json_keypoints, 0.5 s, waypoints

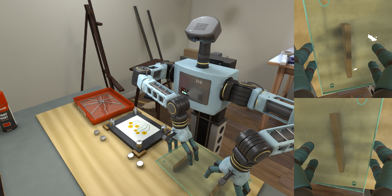R 403 174 53, 1 20 -98, -8 -98 -20, 99, tips 18 -57 131, 19 58 131, -19 58 131, -19 -57 131. L 417 361 53, -2 -21 -98, -7 -98 21, 98, tips 19 57 131, 19 -57 131, -19 -58 131, -19 57 131. Base. Camera 871 495 613, -58 -67 -47, -75 66 -2
{"right": {"points": [401.2, 149.6, 170.6, 407.3, 231.5, 64.9, 397.9, 115.7, 41.1], "thumb": [18.1, -57.1, 130.8], "index": [18.6, 57.6, 131.3], "middle": [-18.6, 57.7, 130.7], "ring": [-18.6, -56.8, 131.2]}, "left": {"points": [418.6, 386.1, 170.4, 412.3, 303.6, 65.3, 421.2, 419.1, 40.7], "thumb": [18.7, 57.1, 130.7], "index": [18.6, -57.5, 131.3], "middle": [-18.6, -57.6, 130.9], "ring": [-18.6, 57.2, 131.1]}, "base": [0.0, 0.0, 0.000]}

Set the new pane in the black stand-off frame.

{"right": {"points": [401.2, 156.7, 171.4, 407.9, 233.4, 64.9, 398.5, 128.6, 43.0], "thumb": [18.1, -57.1, 130.9], "index": [18.6, 56.6, 131.4], "middle": [-18.6, 55.9, 131.8], "ring": [-18.6, -57.2, 130.9]}, "left": {"points": [418.1, 379.6, 171.4, 411.7, 302.3, 65.2, 420.7, 407.0, 42.9], "index": [18.6, -56.7, 131.4], "middle": [-18.6, -56.5, 131.7], "ring": [-18.6, 57.5, 131.0]}, "base": [-0.1, 0.8, 0.000]}
